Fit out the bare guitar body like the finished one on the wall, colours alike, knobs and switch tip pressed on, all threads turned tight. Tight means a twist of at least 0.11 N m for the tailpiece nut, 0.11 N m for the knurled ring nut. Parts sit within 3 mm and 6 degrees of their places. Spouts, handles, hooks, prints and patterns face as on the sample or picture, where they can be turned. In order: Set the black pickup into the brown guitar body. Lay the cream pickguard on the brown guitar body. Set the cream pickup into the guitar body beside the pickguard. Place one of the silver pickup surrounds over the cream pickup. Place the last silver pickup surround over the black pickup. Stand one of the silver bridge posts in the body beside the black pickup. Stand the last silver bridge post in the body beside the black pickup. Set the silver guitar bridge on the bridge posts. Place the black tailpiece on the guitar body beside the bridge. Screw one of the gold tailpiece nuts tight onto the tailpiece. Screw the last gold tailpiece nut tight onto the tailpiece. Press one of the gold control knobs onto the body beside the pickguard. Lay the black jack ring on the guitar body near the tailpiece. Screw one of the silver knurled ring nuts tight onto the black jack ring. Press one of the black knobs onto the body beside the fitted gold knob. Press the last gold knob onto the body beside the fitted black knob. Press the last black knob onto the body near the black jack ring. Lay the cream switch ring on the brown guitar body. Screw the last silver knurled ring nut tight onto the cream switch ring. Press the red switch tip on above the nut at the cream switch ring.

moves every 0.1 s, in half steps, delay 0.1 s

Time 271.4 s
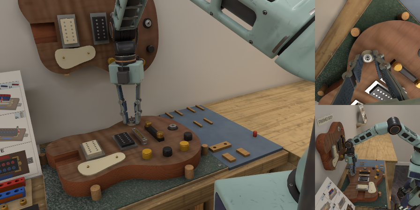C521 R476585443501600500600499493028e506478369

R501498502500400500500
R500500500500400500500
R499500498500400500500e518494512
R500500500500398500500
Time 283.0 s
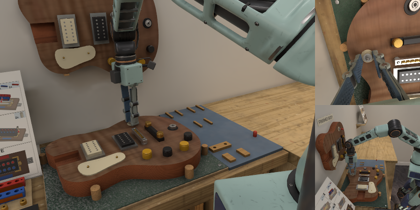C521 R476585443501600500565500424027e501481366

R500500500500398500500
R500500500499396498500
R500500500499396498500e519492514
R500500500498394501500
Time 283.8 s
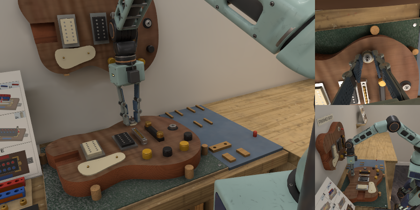C521 R476585443501600500576499565028e511476373

R500500500500398500500
R500500500498398501500
R500500500498396501500
R501500502500396500500
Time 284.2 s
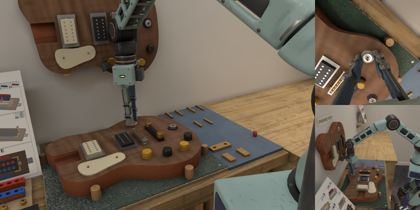C521 R476585443501600500509500600028e516475376

R500500500500396500500e518500512
R500500500500396500500
R500500500500396500500
R500500500500402500500
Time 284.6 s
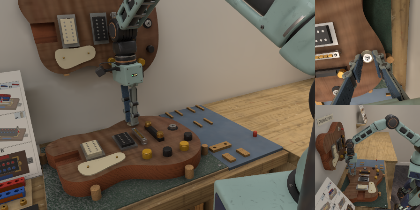C521 R476585443501600500436501577027e520474379

R500500500500440500500
hold
R500500500500498500500
R500500500500500500484
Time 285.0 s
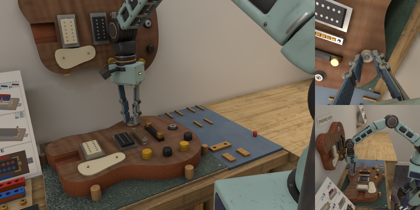C521 R476585443501600500412501548028e524474382

hold
hold
hold
hold
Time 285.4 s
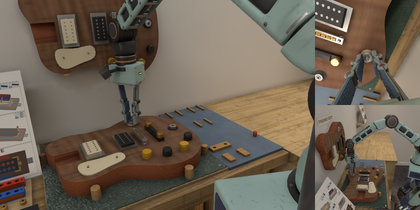C521 R476585443501600500412501548021e524474382

hold
R500500500500508500500
R500500500500546500500
R500500500500586500500
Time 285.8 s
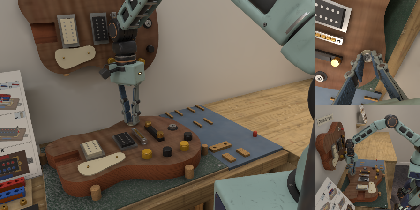C521 R476585443501600500416501554020e523474382

R500500500500604500500
R500500500500610500500e471500479
R500500500500608500500
R500500500502610499500
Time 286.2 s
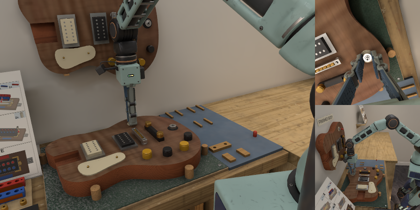C521 R476585443501600499478501598020e519474378

R500500500502610499500
R498500501500610500500
R498500501500610500500
R498500501500608500500
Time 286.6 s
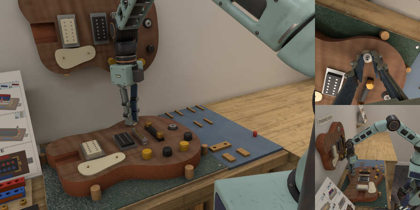C521 R476585443501600500557500582020e514475375

R500500500502610499500
R500500500502610499500e469512480
R500500500500608500500
R500500500500608500500
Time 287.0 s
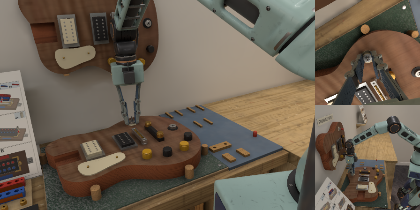C521 R476585443501600500599499514020e508477371

R500500500500610500500
R500500500500610500500
R500500500500610500500e473516482
R498500497499602498500
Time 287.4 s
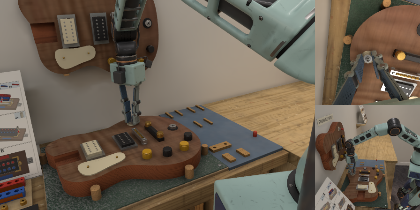C521 R476585444500600500577500436021e504479368

R495500496501562497500
hold
hold
R497500499501502502500
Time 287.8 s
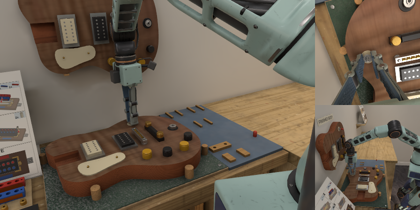C521 R476585443502600500548499412020e500482366

hold
hold
R497500499500522500500
R497500499500540500500
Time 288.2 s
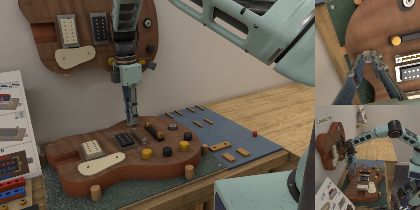C521 R476585443501600500546499411020e500482365

R497500499501530502500
hold
hold
R498500501500522500500
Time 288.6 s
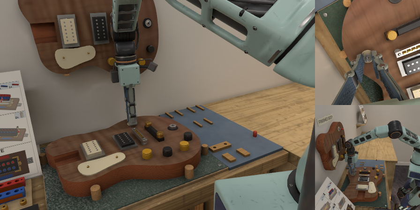C521 R476585443501600500530500405020e499482365

R498500501500540500500
R500500500500530500500
hold
hold
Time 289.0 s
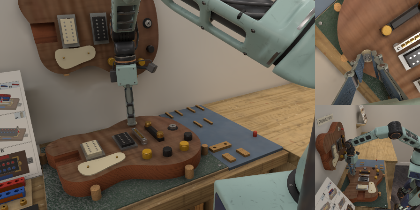C521 R476585443501600500512500401021e498483364

hold
hold
R503500501
hold
hold
R503500501500500500511
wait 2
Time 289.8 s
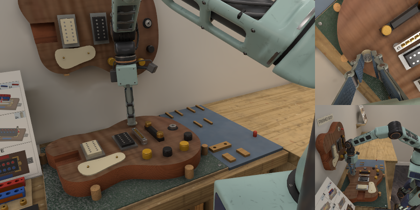C521 R476585443501600500512500401023e498483364

hold
R500492500
R500478500
R502464499500500500490
